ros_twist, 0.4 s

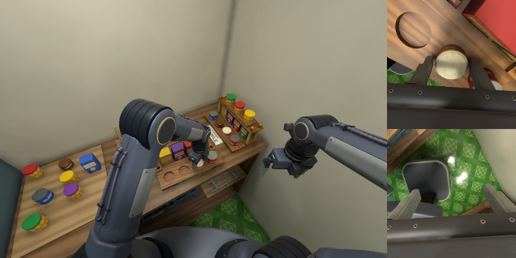R 310 -289 232, 0 0 -100, 0 -100 0, 110. L 467 -19 47, 0 0 -100, 85 -52 0, 62. Base. Head 1 46. Camera 53 -1 726, 69 1 -73, 1 -100 0

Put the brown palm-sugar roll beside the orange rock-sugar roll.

right_twist: {linear: {x: 0.000, y: 0.000, z: 0.000}, angular: {x: 0.00, y: 0.00, z: 0.00}}
right_gripper: {position: 0.110}
left_twist: {linear: {x: 0.001, y: 0.029, z: 0.184}, angular: {x: 0.03, y: -0.03, z: -0.08}}
left_gripper: {position: 0.069}
cmd_vel: {linear: {x: 0.000, y: 0.000}, angular: {z: 0.000}}
head: {pan: 0.00, tilt: 0.00}
